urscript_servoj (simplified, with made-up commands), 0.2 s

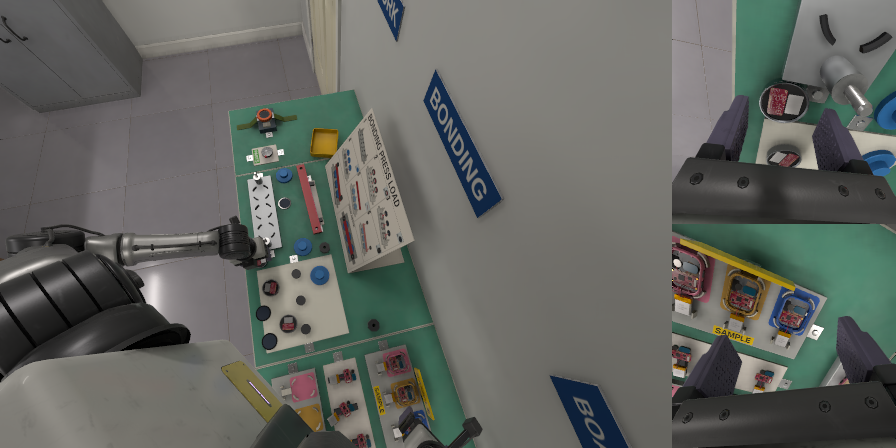R joints -44 2 3 139 0 -85 4, 160 -264 117, 18 -6 -98, -7 -100 5, 94. L joints -31 52 -20 119 29 -66 94, 192 355 41, 4 -2 -100, 83 -55 5, 64. Torso joints 622. Base. Head 41 69. Camera 202 37 845, 27 24 -93, 65 -76 0
right: servoj([-0.7679, 0.0408, 0.0492, 2.4254, 0.0018, -1.4815, 0.0617])
right: rq_move(0)
left: servoj([-0.5404, 0.9058, -0.3425, 2.0714, 0.5144, -1.1462, 1.6345])
left: rq_move(81)
set_torso([0.622])
set_base([0.000, 0.000, 0.0000])
set_head([0.7126, 1.1993])

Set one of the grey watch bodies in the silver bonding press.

left: servoj([-0.5440, 0.9032, -0.3413, 2.0742, 0.5022, -1.1456, 1.6394])
set_base([0.000, 0.000, -0.0003])
